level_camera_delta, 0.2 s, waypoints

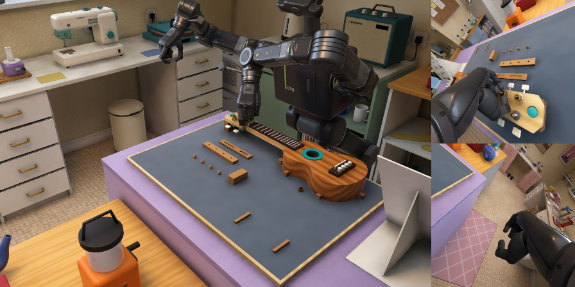R -177 508 1490, 0 100 0, -76 0 -65, 10, tips 18 29 107, 18 65 107, 6 44 74, -10 40 66, -22 39 59. L 87 613 1171, -1 100 -4, 17 4 98, 7, tips 18 -31 106, 18 -62 108, 7 -45 63, -10 -43 56, -22 -41 51. Base. Camera 686, 0 51 86, 100 1 0

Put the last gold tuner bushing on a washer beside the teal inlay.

R500500500500500500501t500500499i500500500m500500500r500500500l500500499 L500490499500500500503t500502500i499497500m500501505r500503505l501503504 B500500500
